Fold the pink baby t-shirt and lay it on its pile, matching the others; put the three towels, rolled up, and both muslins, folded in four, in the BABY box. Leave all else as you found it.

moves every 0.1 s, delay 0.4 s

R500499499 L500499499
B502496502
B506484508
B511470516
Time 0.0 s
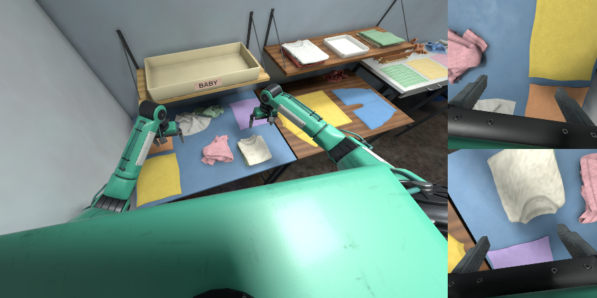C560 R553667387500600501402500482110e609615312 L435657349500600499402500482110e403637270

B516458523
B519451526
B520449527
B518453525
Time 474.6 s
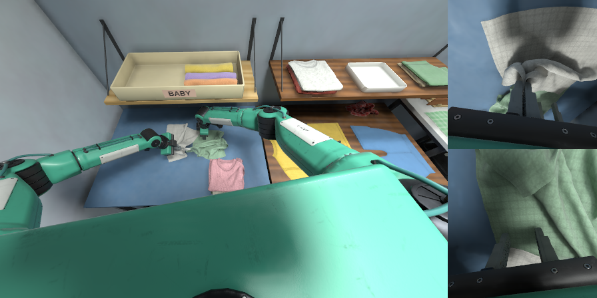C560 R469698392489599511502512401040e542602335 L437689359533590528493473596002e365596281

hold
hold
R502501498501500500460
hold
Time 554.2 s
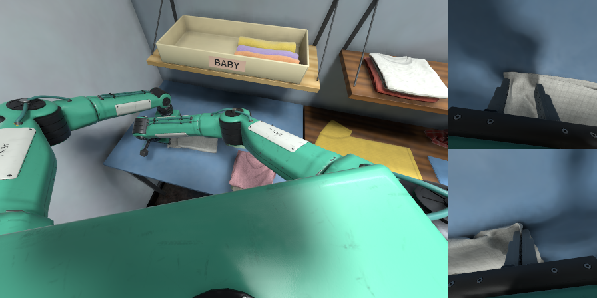C560 R426669359509595530402503519002e510594325 L432670380501600500600499491040e386572310

hold
L501503498499499500494
hold
L501503498500500500500
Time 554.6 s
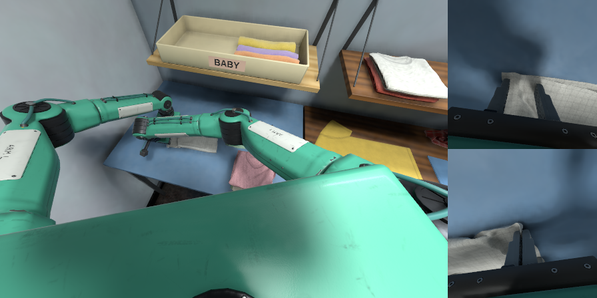C560 R426669359509595530402503519002e510594326 L432672380500600500600500491040e386573310

hold
L501503498500500500494
hold
L501503499499500499494
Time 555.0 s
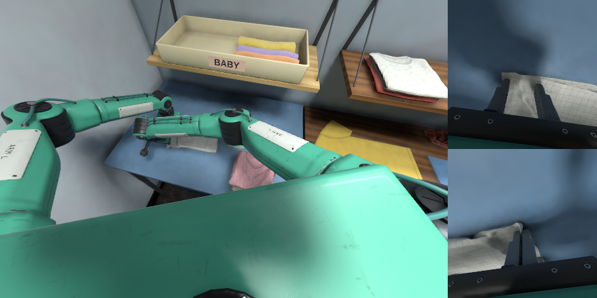C560 R426669359509595530402503519002e510594326 L432672380500600500600500492040e387574310

hold
L500503498500500500494
hold
L501503498500500500494
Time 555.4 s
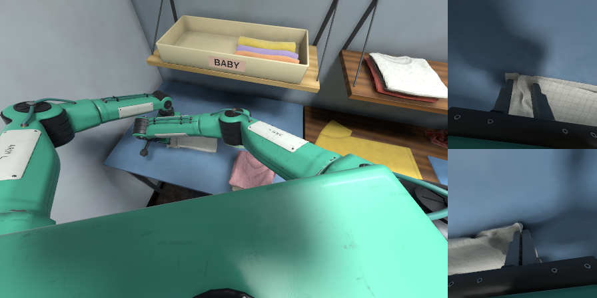C560 R426669359509595530402503519002e510594326 L432672380500600500600500492024e387573310

hold
L501503498500500500496
hold
L500503498500500500497
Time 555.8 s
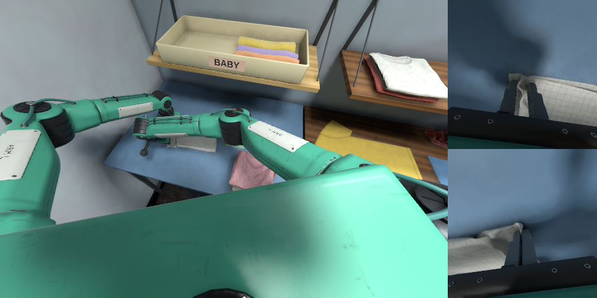C560 R426669359509595530402503519002e510594326 L432672380500600500600500492012e387574310

hold
L500503499499500500497
hold
hold
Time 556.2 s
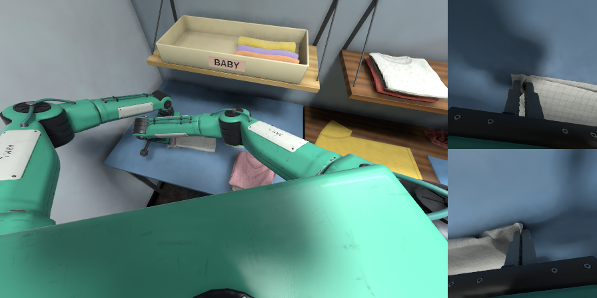C560 R426669359509595530402503519002e510594326 L432672380501600501600500492003e386574310

L500503498500500501504
hold
hold
hold
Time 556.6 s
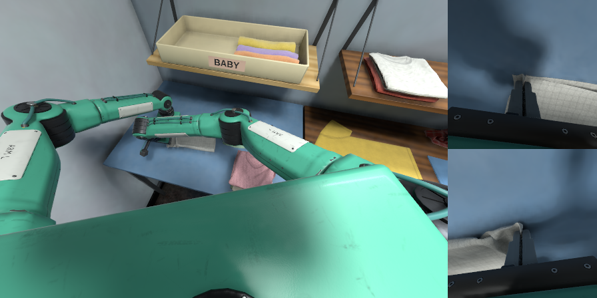C560 R426669360509595530402503519002e510594326 L432672380501600500600499492002e387574310

L500504499
hold
L500504498500500500500
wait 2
R504493499 L502496499
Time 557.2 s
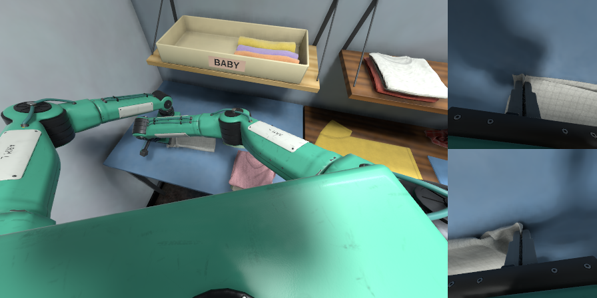C560 R426669359509595530402503519002e510594326 L432672380500600500600500492002e387574310

R507487499 L505489499
R509484499 L508484500
R511484497 L510482499
R511483497 L511482499e505490506
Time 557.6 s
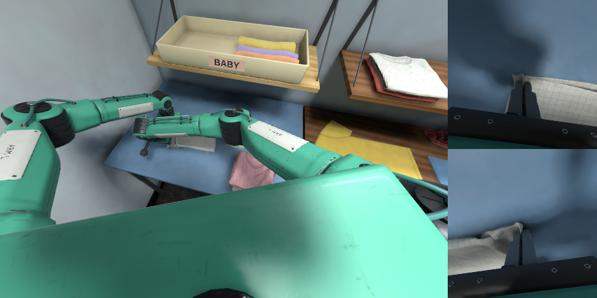C560 R426669360509595530402503519002e510594326 L432672380501600500600499492002e387574310

R511484497 L512484500
R508490498 L508490501
R503496498
hold
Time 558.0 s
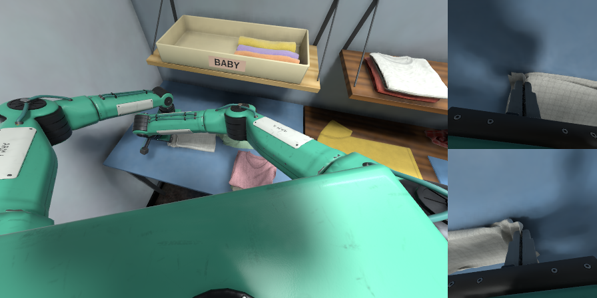C560 R429663359509595530402503519002e515592329 L435667380500600500600500492002e386571310

hold
hold
R507493498e505495504 L507493499501501500500
R513488497 L513488499501502500500
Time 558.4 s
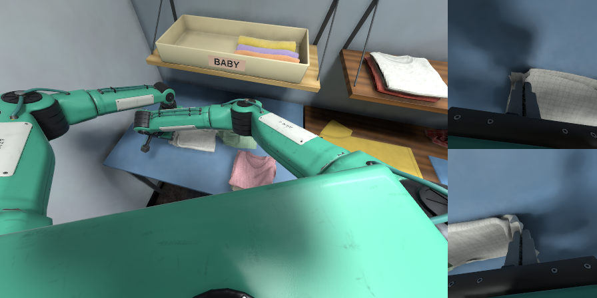C560 R432658358509595530402503519002e519591332 L437662380500600499600500492002e387567312

R516486497500500500500 L516486499501503500500
R516487496 L515488498501503500500
R516486497500500500500 L515488499
R516487496501500500500 L516489499502502500500
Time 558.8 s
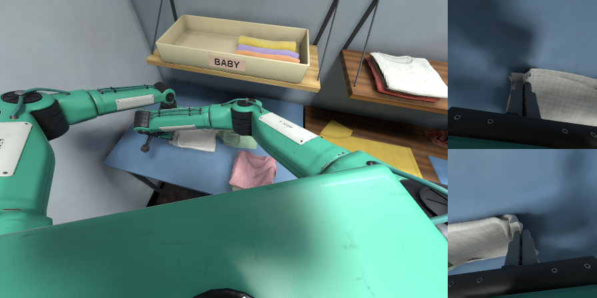C560 R433658358509595530402503519002e520590333 L439662379500600500600500491002e388567312

R517487496501500500500 L516489499502502501500
R517486496502500501500 L517488498502502502500
R518486495502499503500 L517488498502502503500
R518487495502499504500e523496508 L517490498503501504500
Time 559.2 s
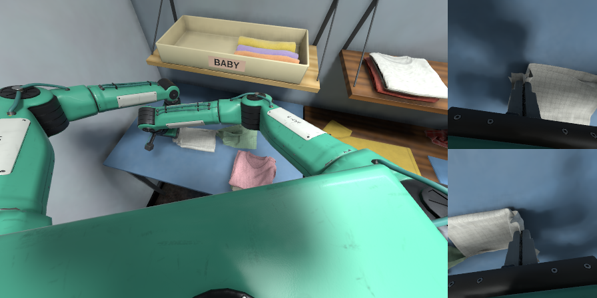C560 R440652358509595531402503519002e528589337 L445657379500600500599500487002e389565313

R519490495502499505500e525496508 L518492499503501505500
R519493494502499505500 L517494499503501506500
R520498494502499506500 L517498499503501507500
R519504494502499507500 L517502499503501507500e525497511
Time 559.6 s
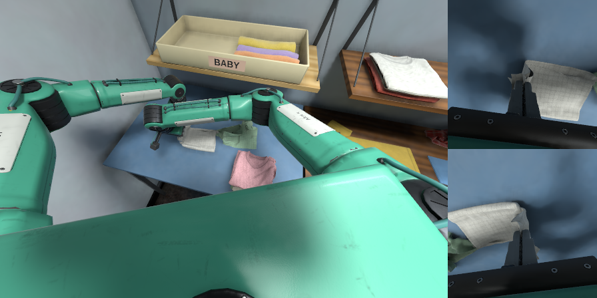C560 R447647357506594534402500519002e536587340 L451652378498600503599503484002e392562315

R520510494501499507500 L518506499503501507500
R521513494501498507500 L518508500503501508500
R520515494502498508500 L516510499503501508500
R519515494502499508500 L516510500503501508500
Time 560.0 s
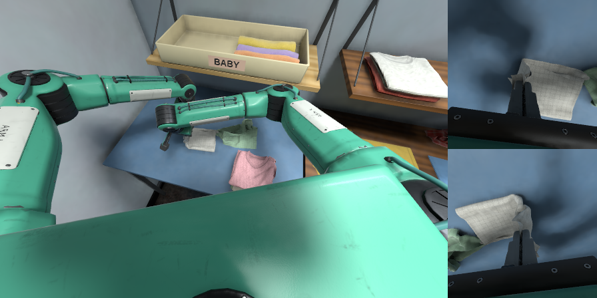C560 R455644355499593538402492517002e548586343 L458650377489599506598512483002e398559318

R518515493501499507500 L514510500503501507500
R518515493501498506500 L513510500503501507500
R516515493500498506500e527507494 L512509500502501507500
R516515493500499506500 L511510500502501507500
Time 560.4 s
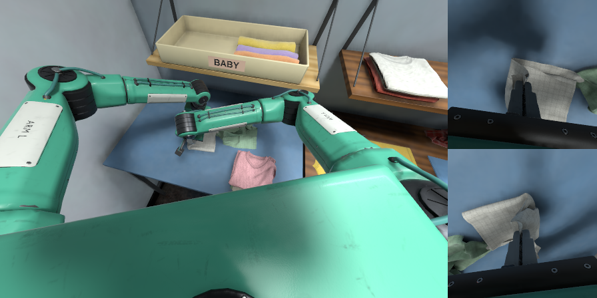C560 R464650354488590541403480514002e562591342 L466654376478597509596523483002e409560322

R516516494500499506500 L510510501502501506500
R514515494500498506500 L509509501502500505500
R508510494 L505505502502500504500
hold
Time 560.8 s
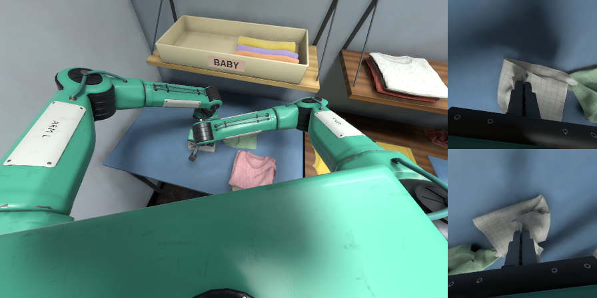C560 R471656353478588543405471512002e575595339 L472658375468594511593533482002e420562325

R500501495 L497499503
hold
hold
R504504494496501495500 L500502502500501495500
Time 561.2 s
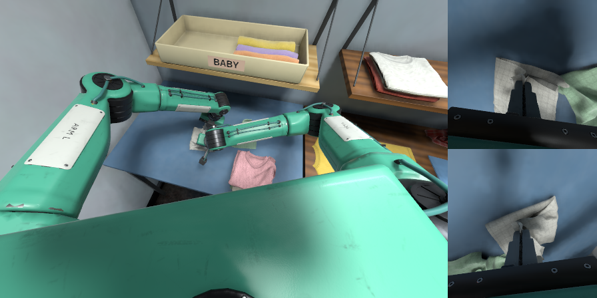C560 R477661352471585544408463510002e583599335 L476662375461591511590540482002e427566325

R508507494494502489500 L503505501499500490500
R509508494493502487500 L503507501498500488500
R510508494493502487500e484493507 L503508501498500488500e487508497
R511508494494502486500 L504507501499500488500
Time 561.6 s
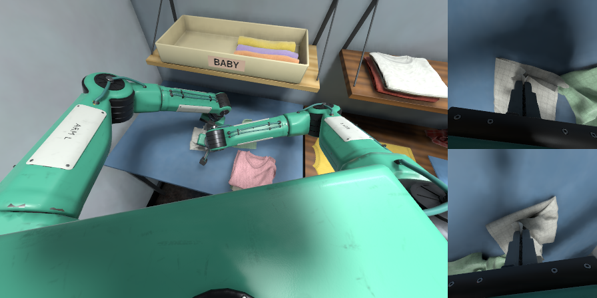C560 R477661352471585544408463510002e584599335 L476662375461591511590540482002e428566325

R510508494494501487500 L504506502499500489500
R506505495495501492500 L501503502500500493500
L499500503
hold
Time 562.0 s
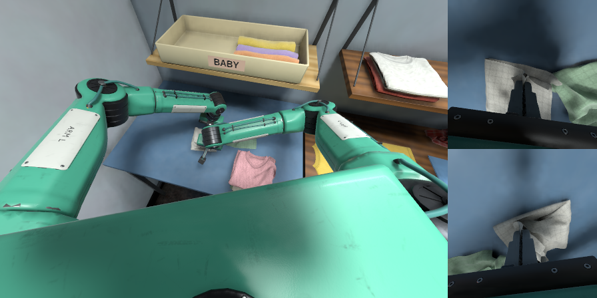C560 R481664352487592538403480515002e579596338 L479666374477597507595524481002e422569324

hold
R501501496499500498528 L496498503501500499540
R500501496498501496500 L495498503500500497540
R499499498498501496500 L496498502500500496540
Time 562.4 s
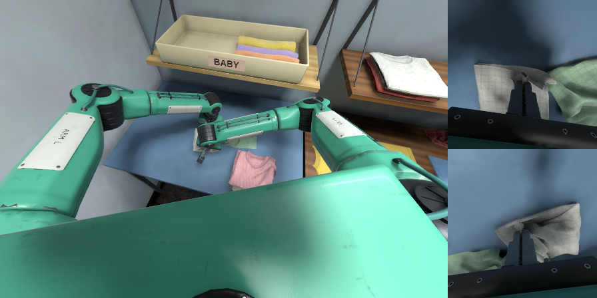C560 R484666351498594533402492517002e575595339 L481668373487599505597513481002e419571323

R499498500499501497500 L498498500500500496520
R499498500499500497500 L498498500499500497500
R499499499499500497500 L498498499499501497500
L498499499
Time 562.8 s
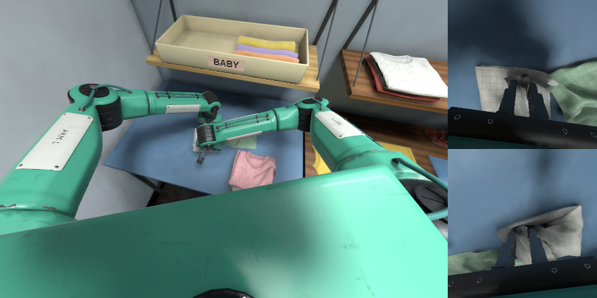C560 R484667350500595532402494518030e574595339 L479667374489599504598511482030e417571323

L499499499500500499500
hold
hold
hold
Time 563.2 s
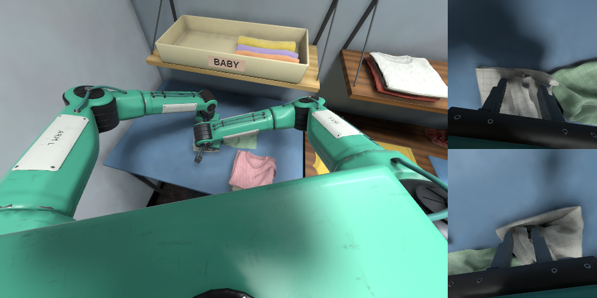C560 R483666350505595530402499518030e571595340 L479667375494600503598506481050e414572322

hold
L499499499
hold
L499499499
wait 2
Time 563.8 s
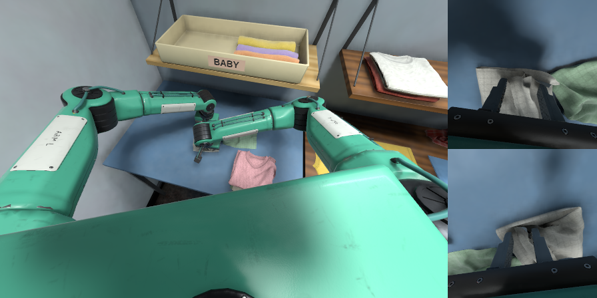C560 R483666350505595530402499518030e571595340 L479667375495600503598505481050e413572322

hold
R497493500500500500493 L498494499500500500494
R493487501 L496489500
R487489504500500499493 L491491499500500499494
R482496506500501498493 L488498498499501497500
R480500507500501497493 L487503497499501496494
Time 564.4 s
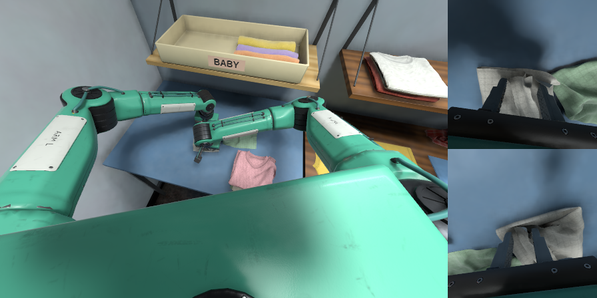C560 R483666350505595530402499518030e571595340 L478667375495600503598505481050e413572322

R483501506499500497500e477498501 L488505497499501496500
R490502503e486497501 L493505498500501498494
R496504501 L497506499
R500507500 L500507499500500500494
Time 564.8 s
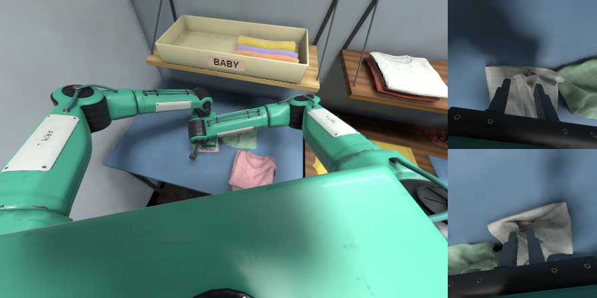C560 R478663352507595530402501519016e565594341 L475664375497600502598503480038e409571321

R500510500 L500509499
R499512499 L500510499500500500494e506506501
R499512499 L500510499e506504501
R500507499 L500506499e504505500
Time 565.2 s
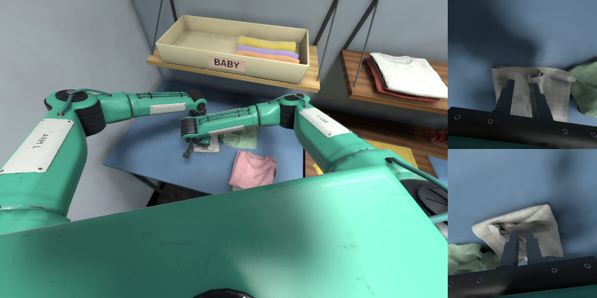C560 R473664354509595529402504519013e559594341 L472667374501600502598500479026e406573319

R501503498 L500502499500500500497
hold
R501503499
R502503499500500500516 L500503499500500501519
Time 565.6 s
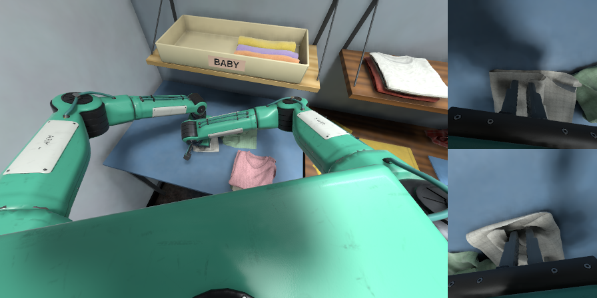C560 R473669355509595529402504519012e558596340 L472671374501600502598499479014e407575319

R505503498 L503503498
R508503497 L507503498
L506503498
L503503498
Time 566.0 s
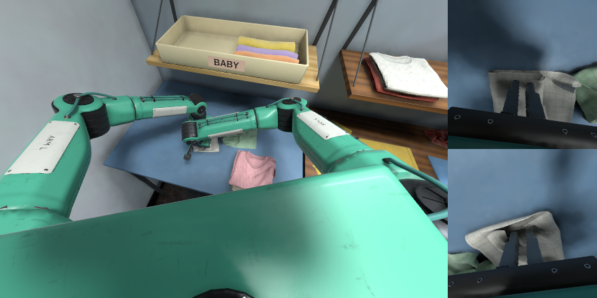C560 R473670355509595530402503519012e558596340 L472672375501600502598499479011e407575320

hold
hold
hold
hold
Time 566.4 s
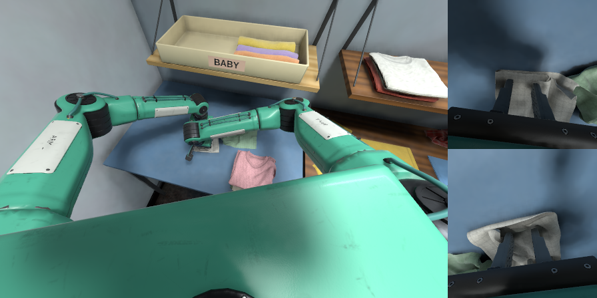C560 R474670355508595530402503519029e560596340 L473672375501600502598500479030e408575320

R506503498499500499516 L505503497500500500518
R509503498 L509503497
R507503498
L503503498
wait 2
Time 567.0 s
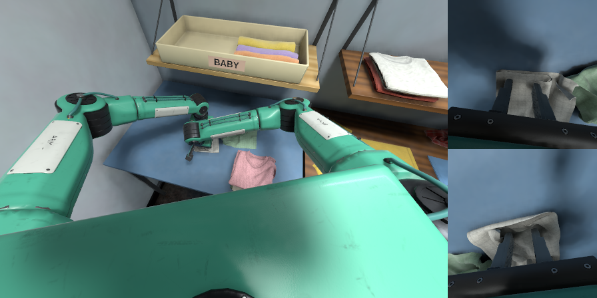C560 R475670355509595530402503519038e561596340 L474672374501600502598499479042e409575320

hold
hold
hold
R505503498500500499516 L505503498500500500518
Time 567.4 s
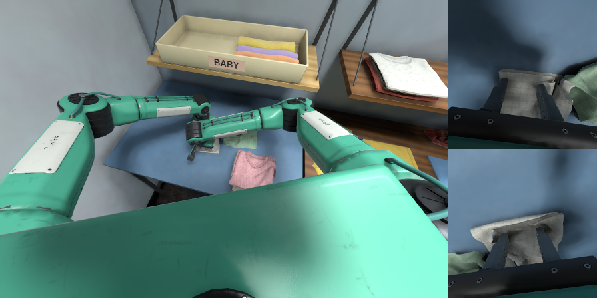C560 R476669354508595530402503519044e562596340 L476672374501600502598499479048e409576320

R509503497 L509503497
L508502497
R503503498
hold
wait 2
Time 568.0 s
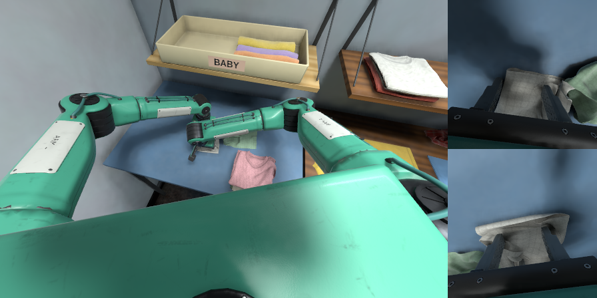C560 R478669354509595530402503519060e564596340 L477672374502600502598499479065e410576321

hold
R505503498499500499514 L505502498500499501521
R507503497 L509502498
R506503497 L508502498500500501500
hold
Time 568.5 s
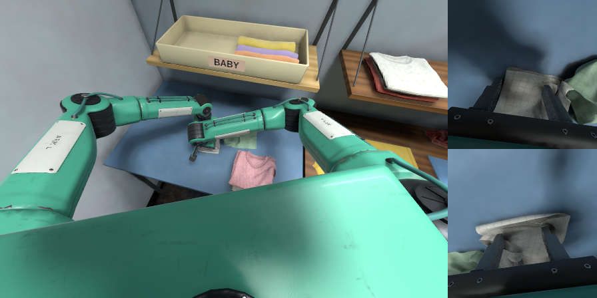C560 R478669354508595530402502519060e564596340 L478672373502600502598499479065e410576321

hold
hold
hold
hold
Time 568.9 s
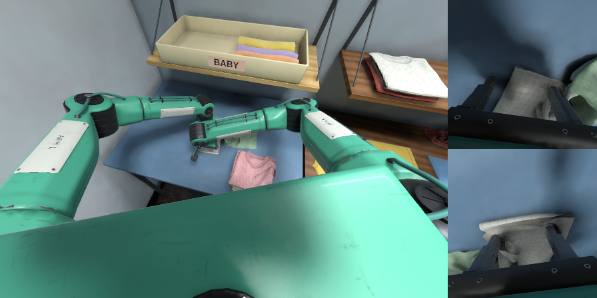C560 R480669354508595530402502520074e566596340 L480671373501600501598499479086e412576321

R501496498 L501497499
R501489498e499492504 L501491499
R501483499 L501486499
R501482499 L501485499
R500489499 L500490498e500493501
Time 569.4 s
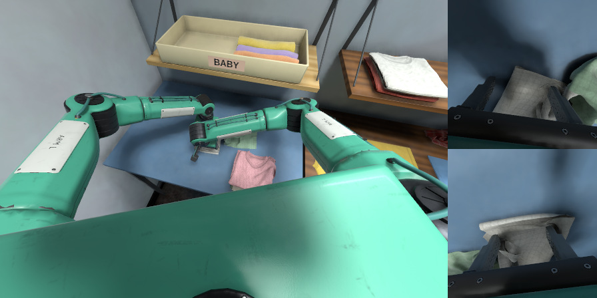C560 R480669354508595530402502520074e566596340 L480671373501600501598499479086e412576321

R500496499
hold
hold
R506492495501494502493 L491493500501495497494
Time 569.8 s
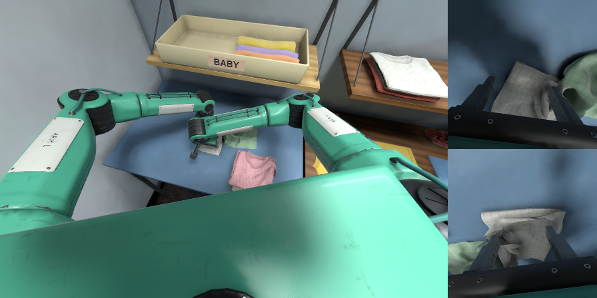C560 R481663353509595530402503519074e566593341 L481666372501600502598500479086e411573321

R512485492501488503500 L482487501501490494500
R515482490502485503493 L478485502501488492494
R514482490502485504500 L479485502500488492500
R514482491502486504493 L479486502500489493494
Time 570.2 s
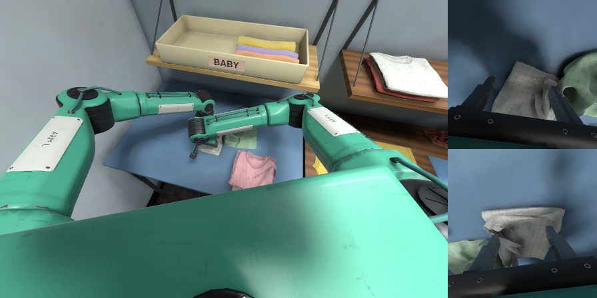C560 R481662353508595530402503518074e566593341 L480666372501600502598499480086e411572321

R514483491503486503500e526484500 L479486502500489493500
R514482491504486503493e526484499 L478486501499488492494
R514482491504486503500 L479485501499488492500e477496488
R515482491504487503493 L479486501499489493494
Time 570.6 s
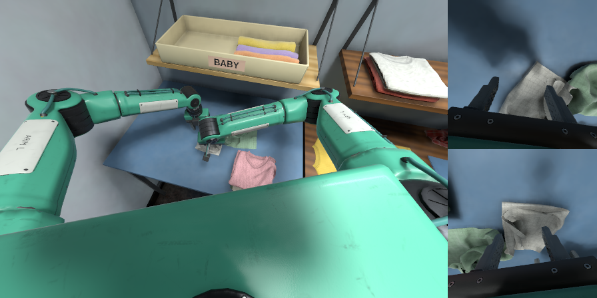C560 R487655349496594533400497496054e578588342 L471660374512599504599488498068e399571317

R513483491504488503500 L481487501499490493500
R508490494502492501500 L488492500499493495494
hold
R500500499500500500500 L500500499500500500494
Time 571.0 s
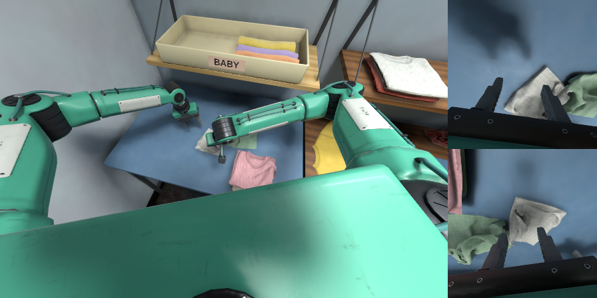C560 R493647345484592537403494475040e590582341 L462654375522597506596477516056e387569311

hold
L501499499500500500496
R499499500500501499496 L502499499500501501500
R492502504498505496500 L506501499500505504496
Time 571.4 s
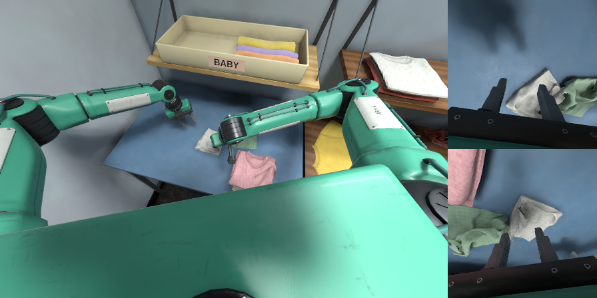C560 R496644344479590537406493465041e597578339 L457651375527596507593472524044e381569308

R485504507495510493500 L511502499499509507500
R481506508495512492500 L514504500499510508500
R481506508496513492500 L514505500499511508500
R482507507497513493500 L513505499500511507500
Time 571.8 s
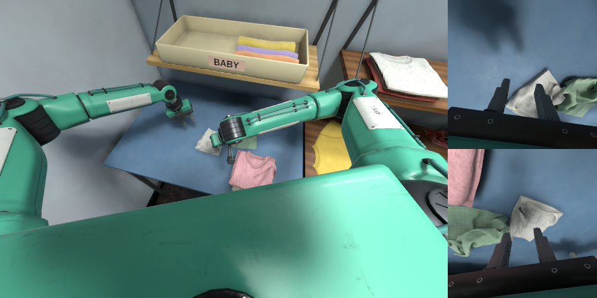C560 R496644344481591537406494467037e597579339 L458651375526596506594473522036e381569308

R482507507497512494500e464504505 L513505498500511507500
R482508506498512495500 L512506498499511506500
R482509506499512496500 L512506500499512505500e521500509
R482510506500512497500 L511507499500512504500
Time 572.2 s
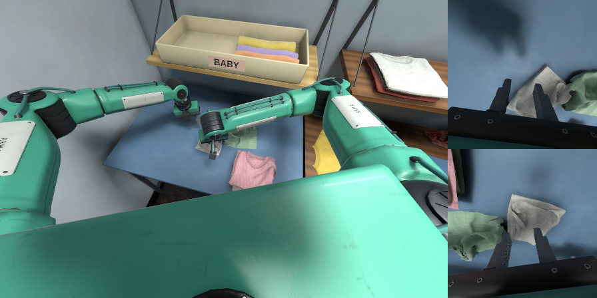C560 R488647348498595532401503485037e581581343 L464653375515599501599485507036e390568313

R483510506500511499500 L511507499500512503500
R483511504501511500500 L510508499500511502500
R483511504502511501500 L509509500500511501500
R483512504502511502500 L508510499500512500500
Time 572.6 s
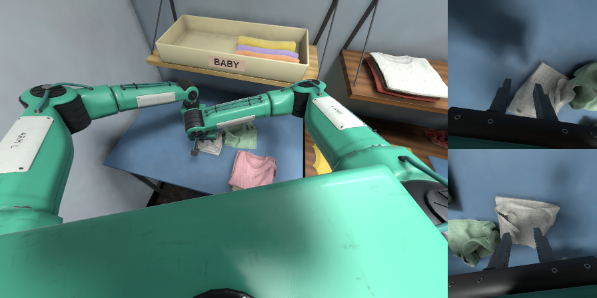C560 R480651351511595528401510504037e566583345 L469656375507600499599493490036e399568317

R484513504502511503500 L508510499501512500500
R484514504502511504500 L508511499501513500500
R486514503502509504500e485508495 L506511500501512500500
R491509501502506502500 L504507499501507500500
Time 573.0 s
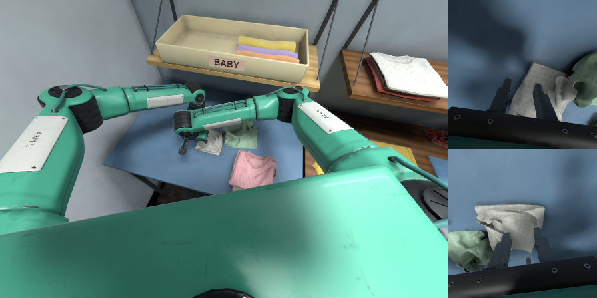C560 R472656353515595527403510521037e556588343 L473661375504600497596495472036e405570320

R497502500
hold
L500499499500500500500
hold
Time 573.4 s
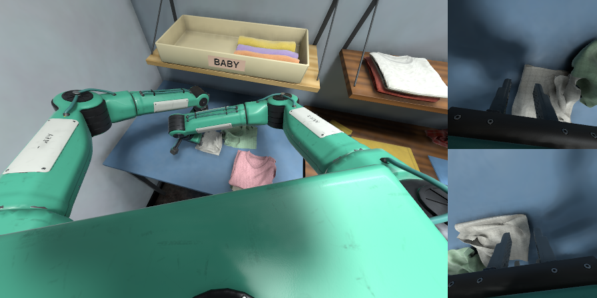C560 R465662355515595527407505535037e549593341 L476666375504600498589495455036e408574320

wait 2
R501505499 L501503499
R502510500 L502508499
R502512500 L502510499
R502511500 L502510499
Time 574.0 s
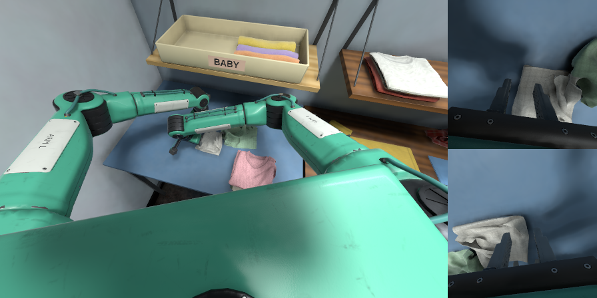C560 R465663355515595528407505536037e548593340 L476666375504600498589495455036e409574320

R502511500 L502510499
R502510500 L501508499e507505501
R502506499 L501504499e505502501
Le503502500
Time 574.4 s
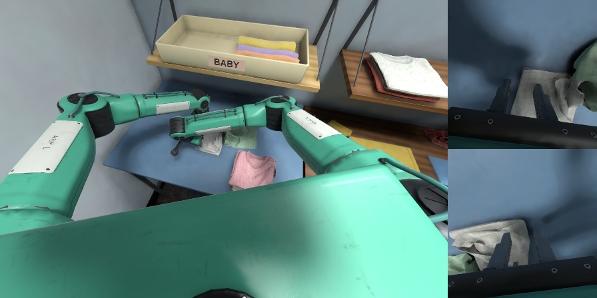C560 R465666356515595527407505536037e548595339 L476669375504600498589495455036e410576320

R501503499
hold
R501503499499500501494 L500502499500500500494
hold
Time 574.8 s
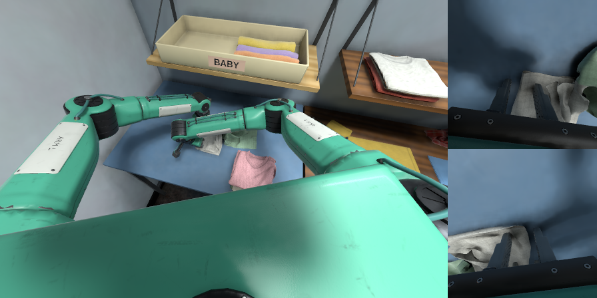C560 R466670356515595528407504536036e548597339 L477672376504600498589495455036e411578320

L500502499500500500494
R500503499500500500494
L499502499500500501494
R500503499500500501494
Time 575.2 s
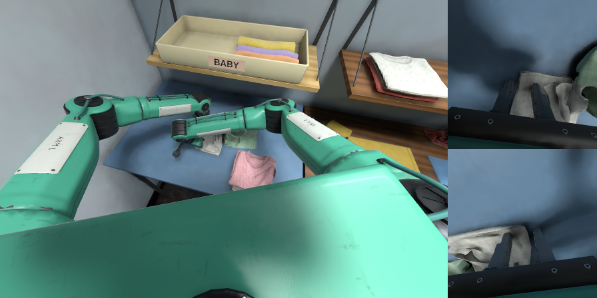C560 R466670356515595527407505536031e548597339 L477672376505600498589495455030e411578320

L499502499500500500494
R501503499500500500494
L499503499500500501496
R500503500500500501495
